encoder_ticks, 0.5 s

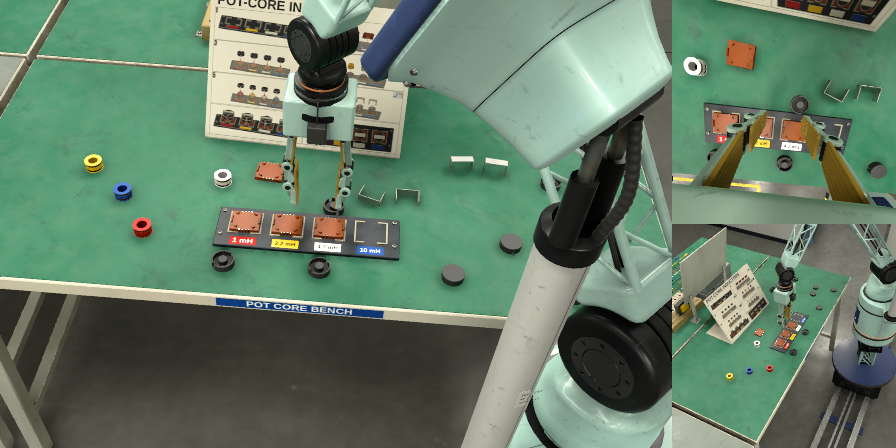R joints -24 33 124 0 24 45, 596 250 73, 0 0 -100, -36 -93 0, 70. Torso joints 53. Base. Camera -373 542 1065, 65 -22 -73, -28 -96 5
1777,2421,3454,2051,2319,2559,70,53,0,0,2048

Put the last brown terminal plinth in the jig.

1781,2487,3279,2044,2425,2598,70,53,0,0,2048
